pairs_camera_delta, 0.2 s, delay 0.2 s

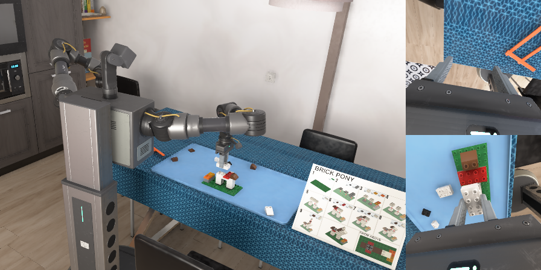R 103 145 1875, -6 91 41, -51 33 -80, 30. L -582 -116 2201, -7 91 41, 83 28 -48, 85. Base. Camera 1025, 7 -91 -41

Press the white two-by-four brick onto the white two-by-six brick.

R: position x=-14 y=+22 z=+12 rotation rx=-0.3 ry=+2.5 rz=+1.7 grip=-10 | L: position x=+0 y=+0 z=+0 | base forward=+0 left=+0 turn_left=+0.0
